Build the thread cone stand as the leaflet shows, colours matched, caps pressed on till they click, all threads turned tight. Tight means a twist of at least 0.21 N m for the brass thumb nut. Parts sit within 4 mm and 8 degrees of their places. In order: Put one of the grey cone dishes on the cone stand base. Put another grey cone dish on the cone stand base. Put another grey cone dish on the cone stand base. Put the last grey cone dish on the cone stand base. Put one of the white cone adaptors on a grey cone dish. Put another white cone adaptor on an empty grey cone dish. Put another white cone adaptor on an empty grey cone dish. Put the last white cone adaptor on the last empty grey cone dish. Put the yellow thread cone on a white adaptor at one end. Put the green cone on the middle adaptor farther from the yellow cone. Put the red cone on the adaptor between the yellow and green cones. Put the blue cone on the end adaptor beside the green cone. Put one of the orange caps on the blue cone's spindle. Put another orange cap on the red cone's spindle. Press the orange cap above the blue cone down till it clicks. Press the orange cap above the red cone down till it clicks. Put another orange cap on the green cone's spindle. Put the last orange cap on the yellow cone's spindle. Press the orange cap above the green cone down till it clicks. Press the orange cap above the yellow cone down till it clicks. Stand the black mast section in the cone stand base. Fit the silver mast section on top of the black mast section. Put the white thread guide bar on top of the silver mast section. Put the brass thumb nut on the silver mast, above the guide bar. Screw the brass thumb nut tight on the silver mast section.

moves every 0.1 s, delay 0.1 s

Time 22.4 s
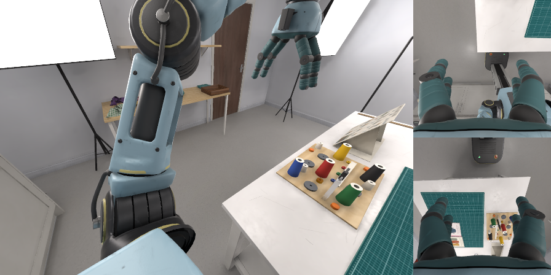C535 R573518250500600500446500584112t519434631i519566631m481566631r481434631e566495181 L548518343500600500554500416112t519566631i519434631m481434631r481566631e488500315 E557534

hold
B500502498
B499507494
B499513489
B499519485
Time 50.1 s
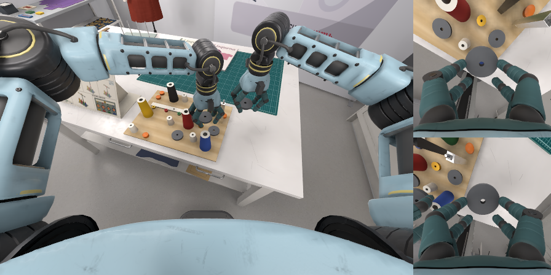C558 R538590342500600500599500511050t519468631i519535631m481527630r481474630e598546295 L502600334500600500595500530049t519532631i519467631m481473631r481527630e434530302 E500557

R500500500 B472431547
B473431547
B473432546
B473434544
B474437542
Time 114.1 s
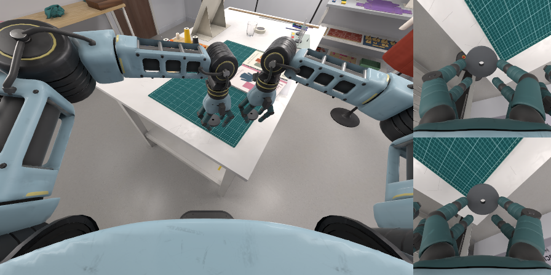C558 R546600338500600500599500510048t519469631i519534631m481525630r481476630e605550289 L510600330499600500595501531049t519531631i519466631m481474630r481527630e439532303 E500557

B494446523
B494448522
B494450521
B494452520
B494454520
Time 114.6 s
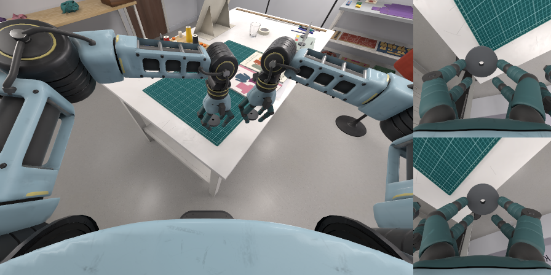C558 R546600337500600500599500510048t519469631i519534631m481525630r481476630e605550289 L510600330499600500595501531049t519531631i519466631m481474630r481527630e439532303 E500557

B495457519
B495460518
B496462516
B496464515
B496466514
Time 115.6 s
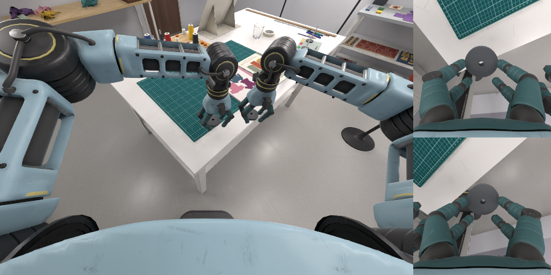C558 R546600337500600500599500510048t519469631i519534631m481525630r481476630e606550289 L510600330499600500595501531049t519531631i519466631m481474630r481527630e440532303 E500557

B498483507
B498486506
B499489505
B499492503
B499495502
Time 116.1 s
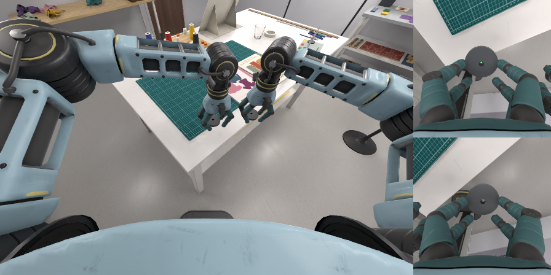C558 R546600337500600500599500510048t519469631i519534631m481525630r481476630e605550289 L510600330499600500595501531049t519531631i519466631m481474630r481527630e439532303 E500557

hold
B500498501
B502496501
B503493502
B503490503
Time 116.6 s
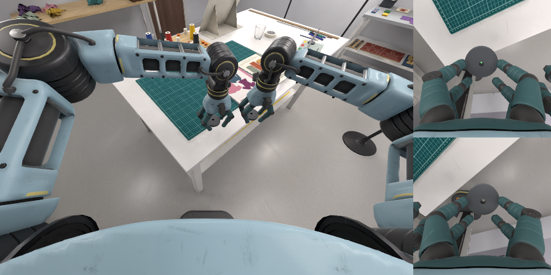C558 R546600338500600500599500510048t519469631i519534631m481525630r481476630e606550289 L510600330500600500595500531049t519531631i519466631m481474630r481527630e440532303 E500557

B504486504
B505483505
B507480506
B507477507
B508474508
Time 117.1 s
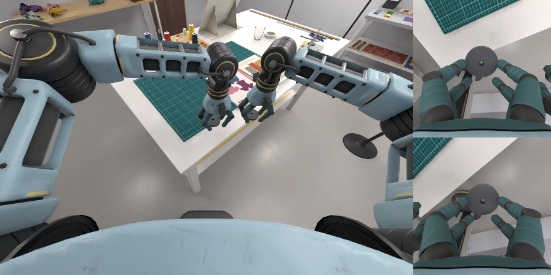C558 R546600338500600500599500510048t519469631i519534631m481525630r481476630e605550289 L510600330499600500595500531049t519531631i519466631m481474630r481527630e440532303 E500557

B509471509
B511468510
B512465511
B512462511
B513460512
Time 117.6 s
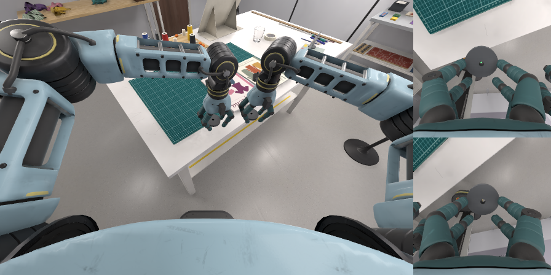C558 R546600338500600500599500510048t519469631i519534631m481525630r481476630e606550289 L510600330499600500595500531049t519531631i519466631m481474630r481527630e440532303 E500557

B514457513
B515455514
B516452515
B517450515
B517448516
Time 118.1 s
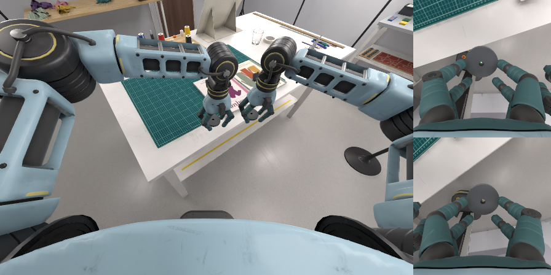C558 R546600338500600500599500510048t519469631i519534631m481525630r481476630e605550289 L510600330499600500595500531049t519531631i519466631m481474630r481527630e440532303 E500557

B518446516
B519443517
B519441518
B520440519
B520439519
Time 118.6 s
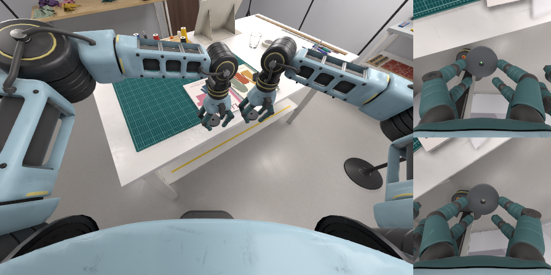C558 R546600337500600500599500510048t519469631i519534631m481525630r481476630e605550289 L510600330499600500595500531049t519531631i519466631m481474630r481527630e440532303 E500557

B521437519
B521435519
B522434520
B523433520
B523432521
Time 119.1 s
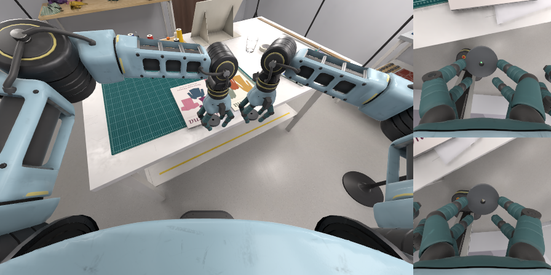C558 R546600338500600500599500510048t519469631i519534631m481525630r481476630e605550289 L510600330499600500595501531049t519531631i519466631m481474630r481527630e440532303 E500557

B523432521
B523431521
B523430521
B523430522
B524430522
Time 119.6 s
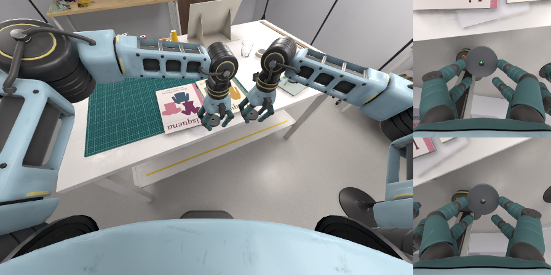C558 R546600337500600500599500510048t519469631i519534631m481525630r481476630e605550289 L510600330499600500595501531049t519531631i519466631m481474630r481527630e440532303 E500557

B524430521
B524430521
B523430521
B523430521
B523431521
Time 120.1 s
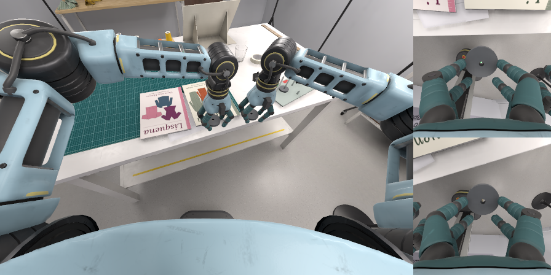C558 R546600337500600500599500510048t519469631i519534631m481525630r481476630e605550289 L510600330499600500595501531049t519531631i519466631m481474630r481527630e440532303 E500557

B523432521
B523433521
B522433520
B522434520
B521436520
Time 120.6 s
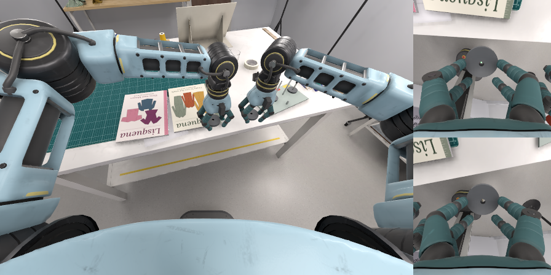C558 R546600337500600500599500510048t519469631i519534631m481525630r481476630e605550289 L510600330499600500595501531049t519531631i519466631m481474630r481527630e439532303 E500557

B521438519
B521439518
B520440518
B519442518
B518444517
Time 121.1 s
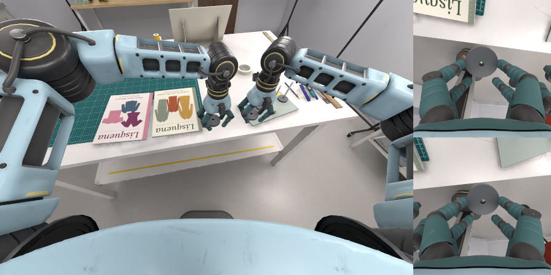C558 R546600337500600500599500510048t519469631i519534631m481525630r481476630e605550289 L510600330499600500595501531049t519531631i519466631m481474630r481527630e439532303 E500557

B518446517
B517448516
B517450515
B516453514
B515455514
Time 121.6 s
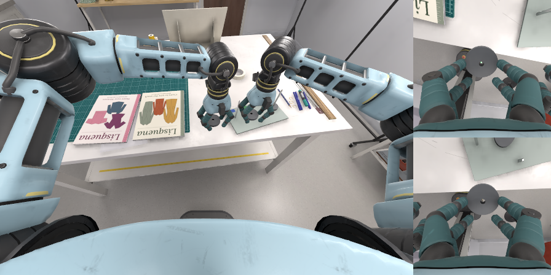C558 R546600337500600500599500510048t519469631i519534631m481525630r481476630e605550289 L510600330499600500595501531049t519531631i519466631m481474630r481527630e439532303 E500557

B513458513
B513461512
B512463511
B511466510
B510469510
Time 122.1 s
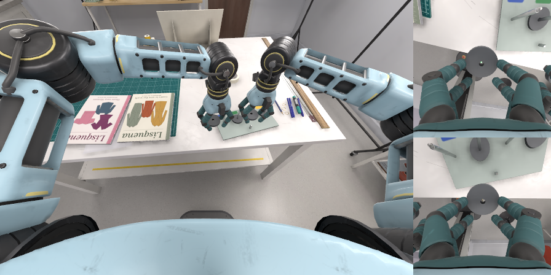C558 R546600337500600500599500510048t519469631i519534631m481525630r481476630e605550289 L510600330499600500595501531049t519531631i519466631m481474630r481527630e439532303 E500557

B509472509
B508474508
B507478506
B506481505
B505484505
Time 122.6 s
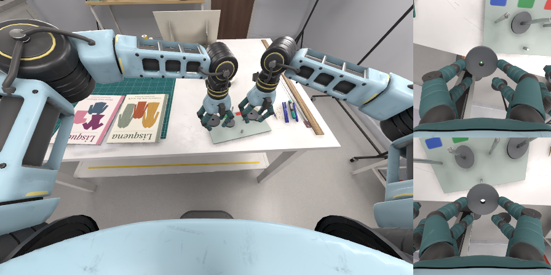C558 R546600337500600500599500510048t519469631i519534631m481525630r481476630e605550289 L510600330499600500595501531049t519531631i519466631m481474630r481527630e439532303 E500557

B504487504
B503491503
B502494502
hold
hold
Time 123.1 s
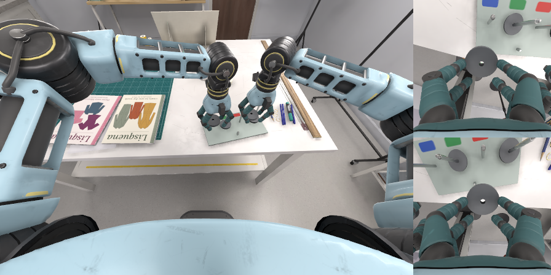C558 R546600337500600500599500510048t519469631i519534631m481525630r481476630e605550289 L510600330499600500595501531049t519531631i519466631m481474630r481527630e439532303 E500557

hold
R498494508 L498494507
R497490520500499500500 L498489518500499500500
R495490540500497500500 L497490537500498499500
R493496552500496500500 L496496549500497499500
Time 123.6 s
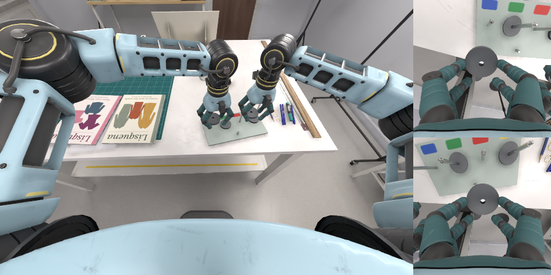C558 R546599340500600500599500510048t519469631i519534631m481525630r481476630e604550290 L510599332499600500595501531049t519531631i519466631m481474630r481527630e440532303 E500557

R493507547 L495508544
R495517531501498499500 L496517529
R498516514 L498516513
hold
hold
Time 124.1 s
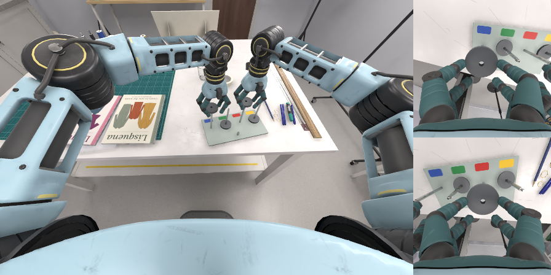C558 R544602356500600499599500514048t519469631i519534631m481525630r481476630e593550297 L509602347500600499594500533049t519531631i519466631m481474630r481527630e446537303 E500557

hold
hold
hold
hold
R500500499 L500505498
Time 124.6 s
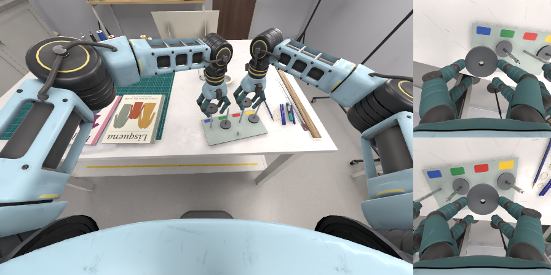C558 R544603357500600500599500514048t519469631i519534631m481525630r481476630e593551297 L509603348500600500594500533049t519531631i519466631m481474630r481527630e446537304 E500557

R501501499500500501500 L500510498500499500500
R501506499 L500514498
R501510499 L500514499
R500513499 L499514499
R499513498 L499514499501500500500
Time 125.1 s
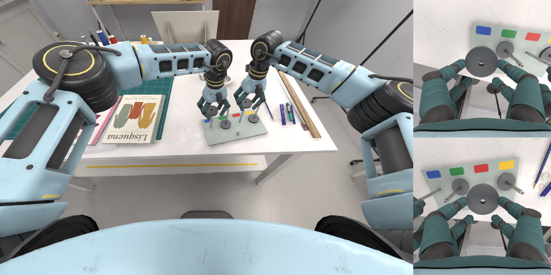C558 R544605357499600500599501514048t519469631i519534631m481525630r481476630e593552297 L509607348500600500594500534049t519531631i519466631m481474630r481527630e447540304 E500557

R499514498 L499521498502500501500
R499515498 L499529498505500502500
R499522499503500500500 L500535497510500503500
R499529499506500500500 L500536497514500505500
R499534498511500501500 L500536497516500505500
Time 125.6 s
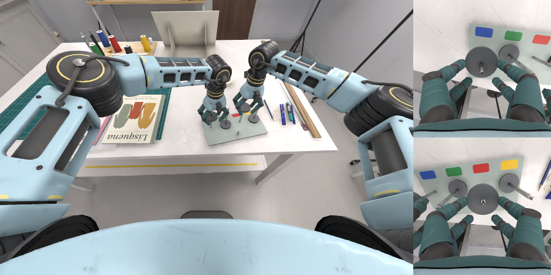C558 R544611357500600500599500514048t519469631i519534631m481525630r481476630e593554297 L509617348498600505594500534049t519531631i519466631m481474630r481527630e447543305 E500557

R500536497515500502500 L500534497516500505500
R500535497517500503500 L499532498511500504500
R499533497516500503500 L499527498
R499530497511500502500 L499518499
R498526498t500502500i500494499 L499509499t500497499i500504500
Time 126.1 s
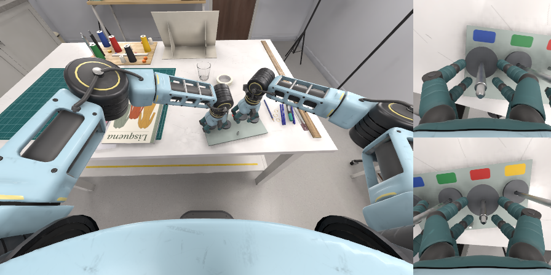C558 R545626357497598520599500514048t519469631i519534631m481525630r481476630e599561292 L509631348491597523594500534049t519531631i519466631m481474630r481527630e450546305 E500557

R499517499t500501500i500498500 Lt500499500i500501500
Rt500499500i500501500m500501500r500499500 Lt500501500i500499500m500499500r500501500
Rt500497500i500503500m500504500r500496500 Lt500504500i500497500m500496500r500504500
Rt500495500i500505500m500506500r500494500 Lt500505500i500496500m500495500r500505500
Rt500495500i500505500m500509501r500490501 Lm500494500r500506500
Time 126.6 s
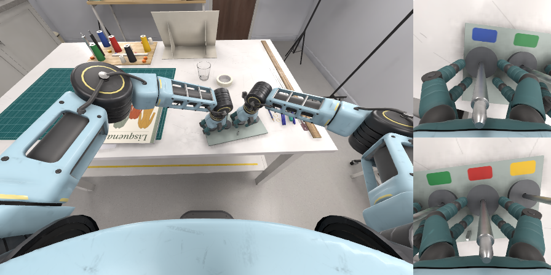C558 R544633357496597525599500514051t519468631i519535631m481526630r481475630e600564291 L509634347491597523594500534052t519533631i519464631m481473630r481528630e451548305 E500557

Rt500497500i500501500 Lt500501500i500501500m500494500r500506500
Rt500499500i500498500 Lm500495501
Rm500503500r500497500 Li500502500r500503501
hold
Lm500499500
